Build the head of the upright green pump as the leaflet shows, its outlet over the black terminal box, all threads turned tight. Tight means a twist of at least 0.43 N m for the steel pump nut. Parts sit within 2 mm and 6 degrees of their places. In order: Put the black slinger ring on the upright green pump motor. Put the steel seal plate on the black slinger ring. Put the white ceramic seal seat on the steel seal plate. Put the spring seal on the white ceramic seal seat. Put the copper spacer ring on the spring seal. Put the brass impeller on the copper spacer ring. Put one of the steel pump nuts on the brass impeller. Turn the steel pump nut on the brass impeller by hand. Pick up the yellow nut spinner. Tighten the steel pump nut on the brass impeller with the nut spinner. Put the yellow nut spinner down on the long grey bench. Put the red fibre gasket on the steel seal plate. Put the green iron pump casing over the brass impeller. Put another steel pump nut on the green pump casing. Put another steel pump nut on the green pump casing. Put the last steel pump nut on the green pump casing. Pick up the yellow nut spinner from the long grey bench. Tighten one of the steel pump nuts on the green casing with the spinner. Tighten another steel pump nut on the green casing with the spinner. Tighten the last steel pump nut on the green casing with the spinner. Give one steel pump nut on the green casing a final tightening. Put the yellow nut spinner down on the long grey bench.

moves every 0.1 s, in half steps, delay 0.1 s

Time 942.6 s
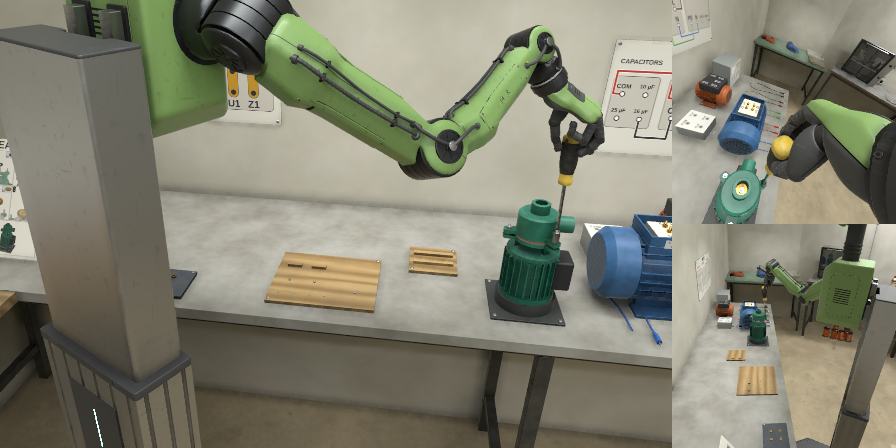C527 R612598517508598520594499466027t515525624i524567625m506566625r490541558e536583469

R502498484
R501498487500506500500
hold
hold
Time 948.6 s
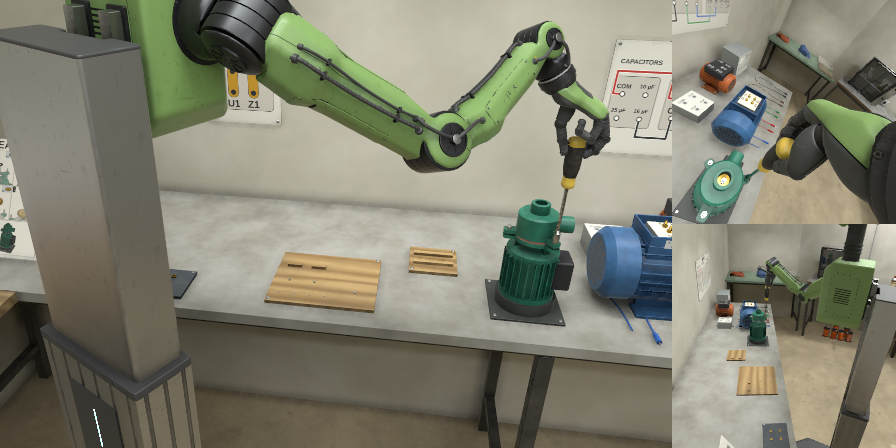C527 R613598513501600506598500480022t513527624i523564625m508565625r490542556e537580470

R502502507497496501500t500502500i500499500m500499500r500499500
R502502507495490502500t499499500i500501500m500501500r500499501
R501502509488480504500t500498500i500503500m501502500
R501500509477464504500t500498499i499504500m501503500
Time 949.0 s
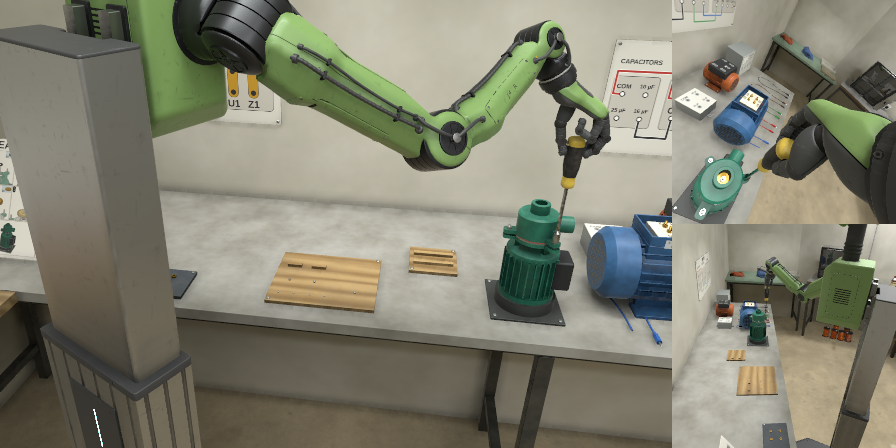C527 R613598514500600503599501485026t513525625i523565626m508567625r490542556e538580471

R501498509466444504500t500494499i500506500m500506500r500500502
R499500508458430503500t501496500m499506500r500499505
R496500509454424497500t501499500i501502500m498502500r500499505
R492502510455424489500r500499506
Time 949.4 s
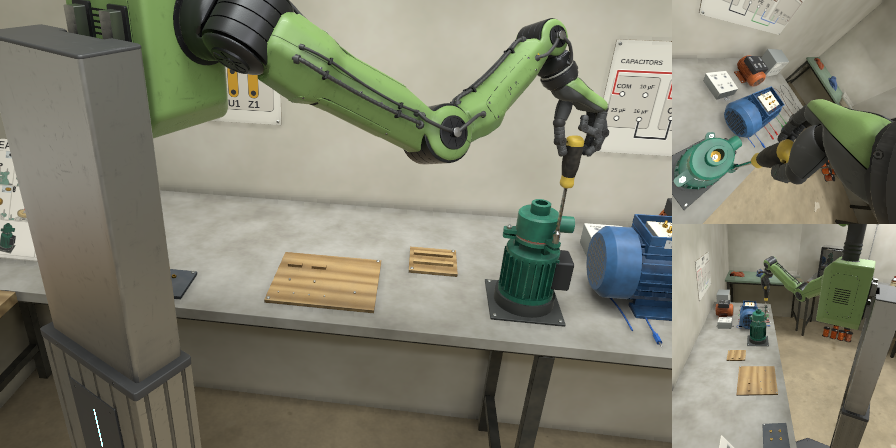C527 R613598514502597477596505526037t514520624i523571626m508573625r490541560e538578474

R491502507455424483500t501502500r500499505
R490502505457430477500
R490504503464442476500
R493504502476460480500
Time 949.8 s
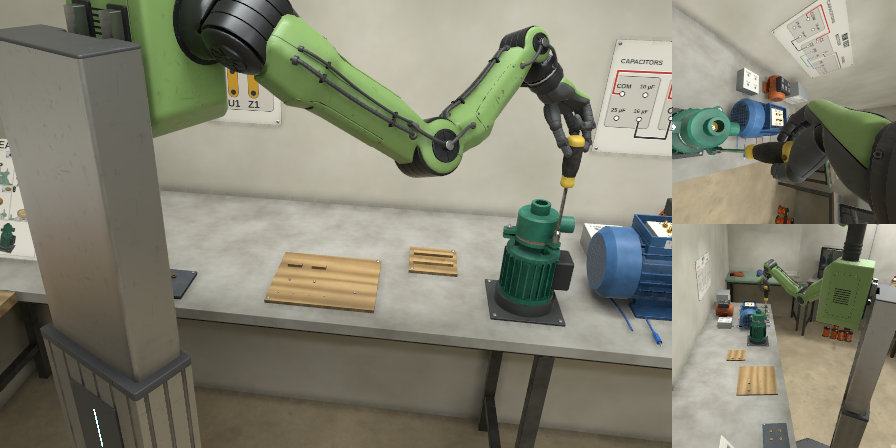C527 R612598515532584457572508569034t515522624i523571626m506572625r490540565e535584472

R497502501488480491500
R499500502
R499500502500500500500
hold
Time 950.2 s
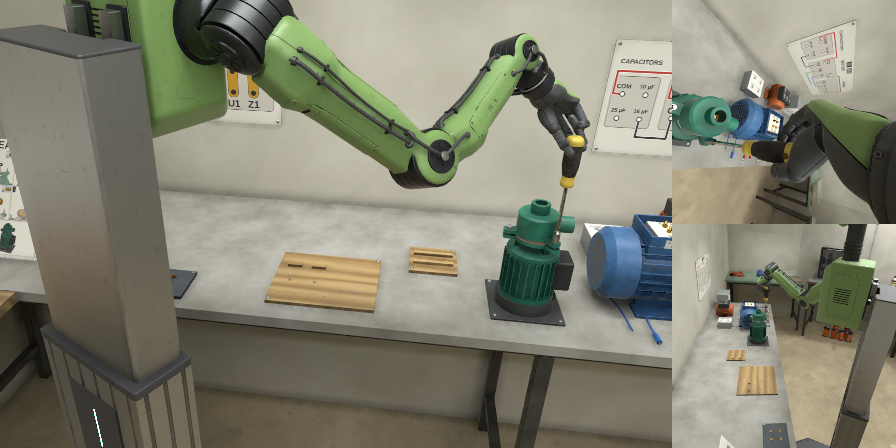C527 R612598515543578455563510577034t515522624i523571626m506572625r490540566e533587469

hold
Rt500505500i500494500m500496500
R500500500501504503500
R502500501504508506500t501500500i500499499m500496500
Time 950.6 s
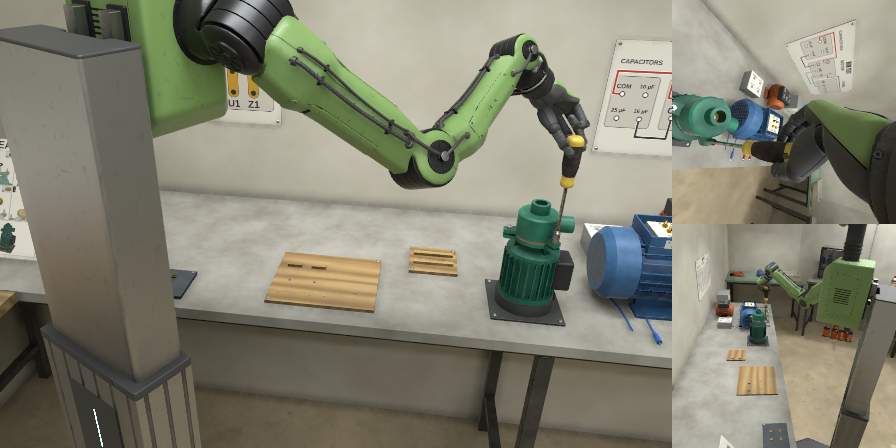C527 R612598515543578455563509577031t515523624i524569626m506570625r490540566e533587469

R504500501507514509500i500500499m500496500
R506498500515528516500m500496501
R507496498521542523500m500496500
R508496497533560526500m500495500
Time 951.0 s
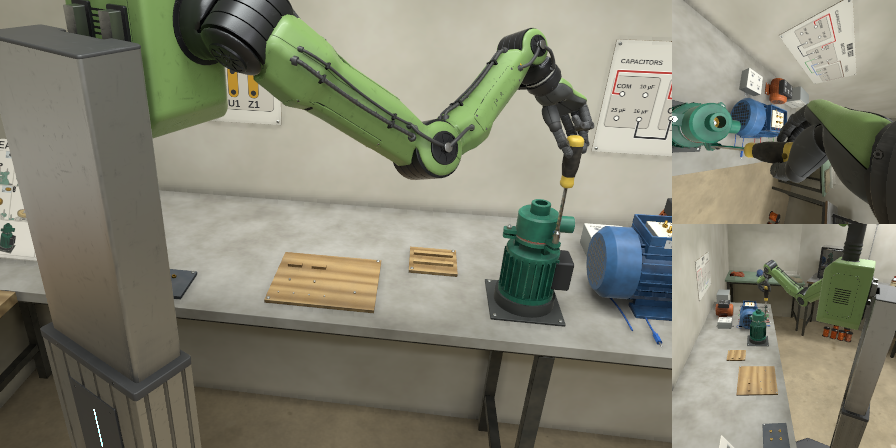C527 R612598515529585456573510567030t515522624i524569625m506565626r490540566e534584472

R510496495539576526500t500501500m500494500
R510496491543586521500t500502500m500499500
R506498490544590513500t500510498i499497499m500498498r500500499
R502498488544590504500t501517497i499492499m499495497r500500497
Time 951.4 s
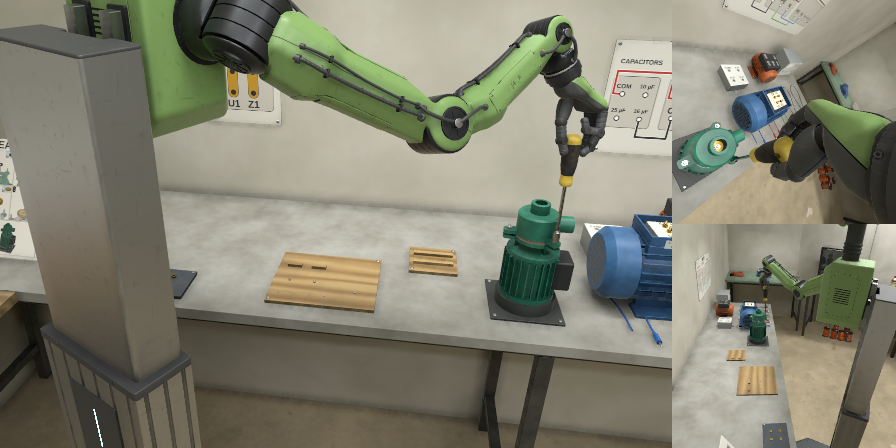C527 R613598514494597477597512522027t515523624i524569625m506561625r490540566e539575477

R500498489544590497500t502520494i499490498m499492496
R497498490545590489500t502516495i499489497r500500497
R495500490545588483500t502515495i498486496m500495498r500500497
R491500490550580470500t502507498i498487497m500501501
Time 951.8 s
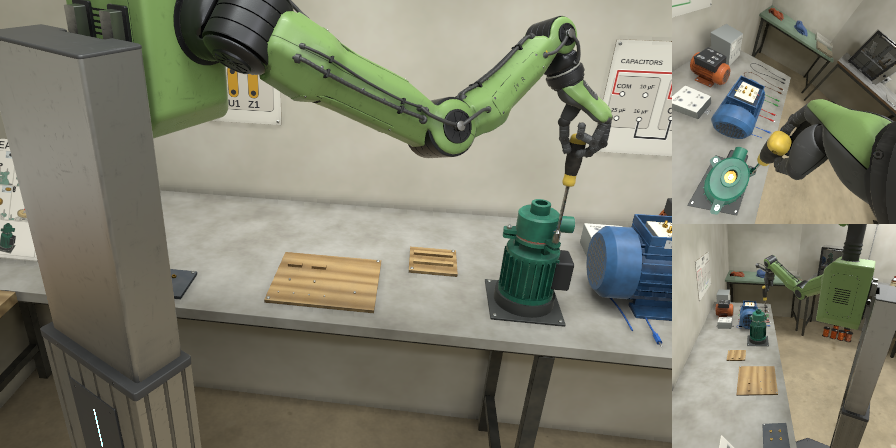C527 R613598514494599514592511462014t514532623i524569625m506554622r490540562e539576474

R488502491554570459500t503507499m500502502r500500497
R486502491551546455500t504507499
R490502492543524461500t504510498i499488497m500501502r500501497
R494502498525510475500t503511497m500499501
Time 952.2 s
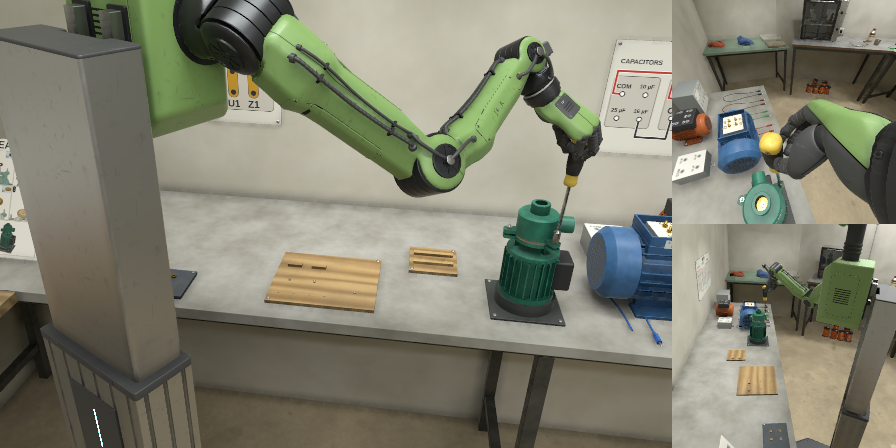C527 R612598513535582546571509431010t515534623i523563625m506555623r490541558e533589458

Rt502510497m500495499
Rt500506498i500498500m500495498r500501499
hold
R499500502500500500500t499497502i500502502m500500501r500501499
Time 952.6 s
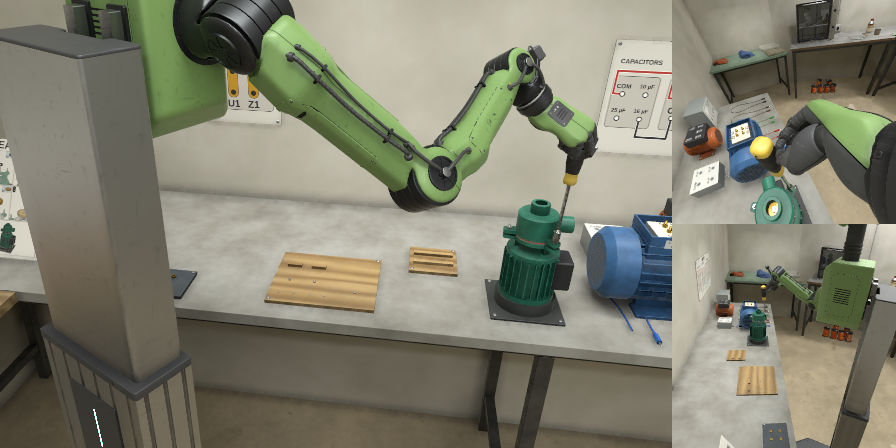C527 R612598513538578549571509430000t517543620i523556623m506551623r490542557e532590456

Ri500501501r500501499
Rt499484504i501510502m501516503r500498510
Rt499477503i501518501m501521502
Rt499474502i501523501m500523501
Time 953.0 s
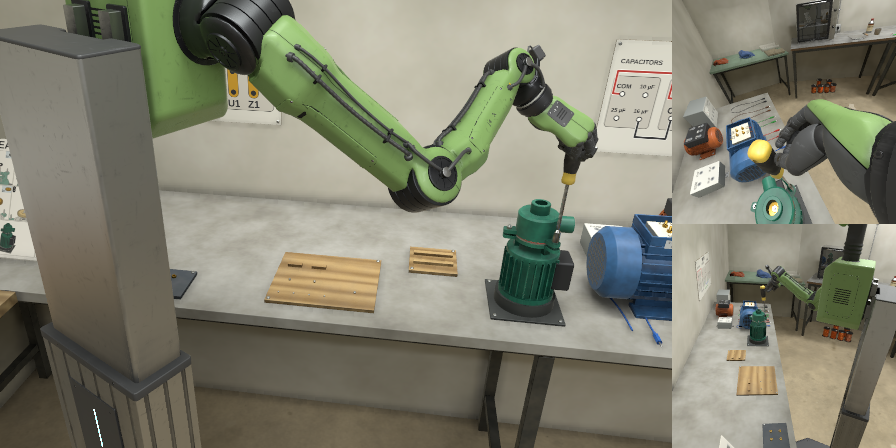C527 R612598513538578550571509430013t516533624i523563625m506559625r490540561e532590456

Rt500482500i500516500m500518500
hold
hold
Rt500499500m500502500
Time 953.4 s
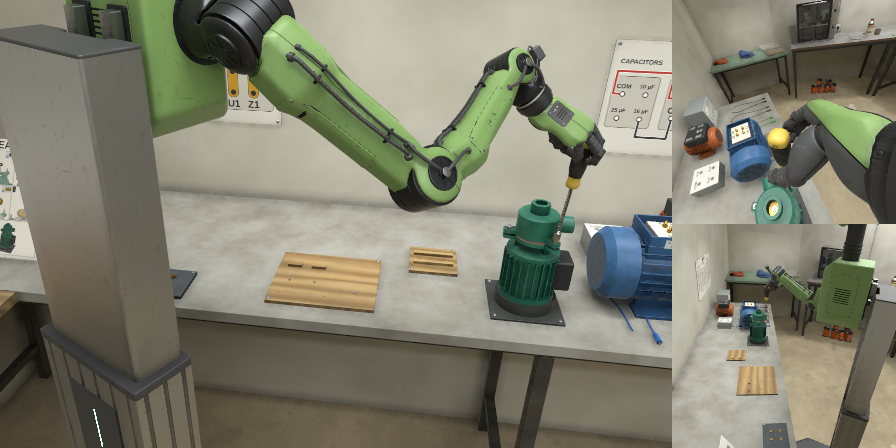C527 R612598513538578549571509430055t515512624i524582626m506581625r490540566e532590456

hold
hold
hold
hold
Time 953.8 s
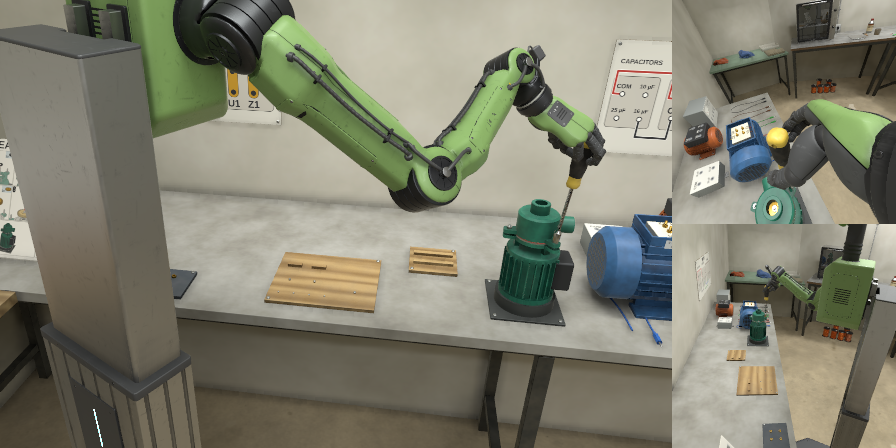C527 R612598513538578549571509430056t515511624i524582626m506582625r490540566e532590456

R507498498488496508500
R511498498477490515500
R513496501475484516500
R510498502475482514500
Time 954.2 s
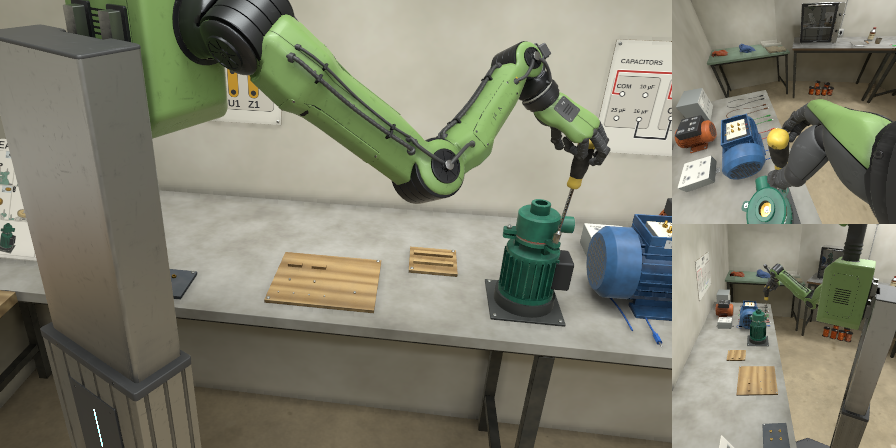C527 R613598513531585543574507433056t515511624i524582626m506582625r490540566e533588459

R508496501476480512500
R506496500476476512500
R506496500477476510500
R506498500478474507500
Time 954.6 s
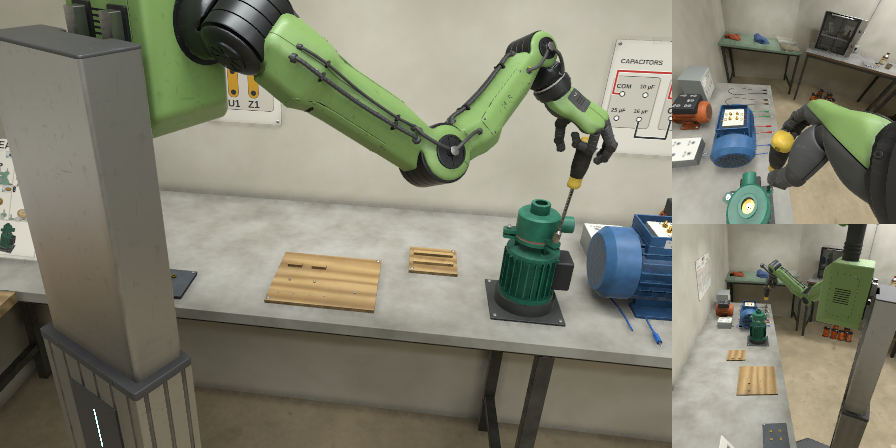C527 R615598512516594531583504444056t515511624i524582626m506582625r490540566e536584465

R508498501479474505500
R509500499481476504500
R507498498489486502500
hold
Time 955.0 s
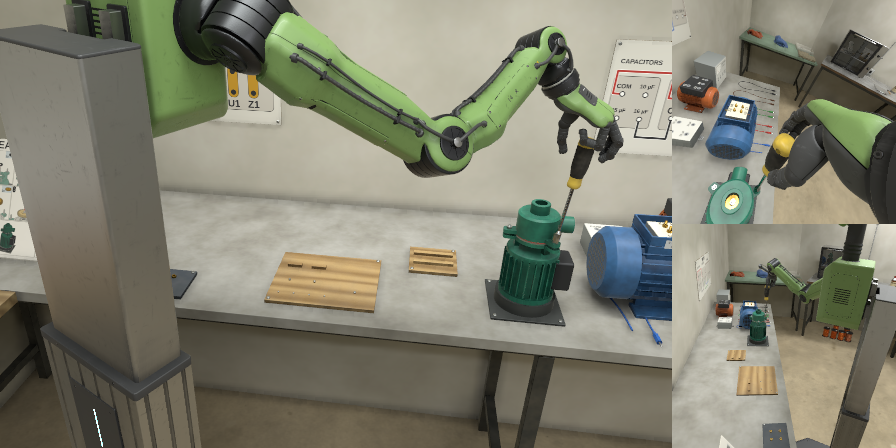C527 R616598512508598519591500459056t515511624i524582626m506582625r490540566e538581467

R500498500500500500500
hold
Rt500505500i500496500m500496500
Ri500495500m500495500
Rt500505500i500495500m500495500
Rt500504500i500495500m500495500
